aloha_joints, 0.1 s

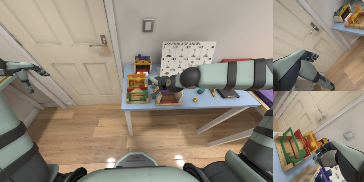R joints 144 34 45 128 36 18 -27, 496 -106 957, 22 4 -97, 90 38 22, 9, tips 14 39 102, 17 64 105, 3 58 105, -8 27 57. L joints 155 -9 -73 106 -70 -24 -7, 421 400 1090, 0 0 -100, -100 0 0, 81, tips 13 10 103, 18 -89 104, 3 -89 105, -11 -90 102. Torso joints 633. Base. Camera 130 -2 1362, 64 -2 -77, -3 -100 0
[2.713, -0.153, -1.274, 1.853, -1.225, -0.410, -0.128, 1.00, 0.013, 0.010, 0.103, 0.018, -0.089, 0.104, 0.003, -0.089, 0.105, -0.011, -0.090, 0.102, 2.518, 0.590, 0.784, 2.226, 0.631, 0.306, -0.472, 0.11, 0.014, 0.039, 0.102, 0.017, 0.064, 0.105, 0.003, 0.058, 0.105, -0.008, 0.027, 0.057, 0.633, 0.000, 0.000, 0.000]

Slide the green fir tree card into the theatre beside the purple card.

[2.712, -0.155, -1.274, 1.855, -1.225, -0.410, -0.127, 1.00, 0.013, 0.010, 0.103, 0.018, -0.089, 0.104, 0.003, -0.089, 0.105, -0.011, -0.090, 0.102, 2.495, 0.523, 0.807, 2.239, 0.643, 0.338, -0.392, 0.11, 0.013, 0.039, 0.102, 0.017, 0.063, 0.105, 0.003, 0.058, 0.105, -0.007, 0.027, 0.057, 0.633, 0.000, 0.000, 0.000]
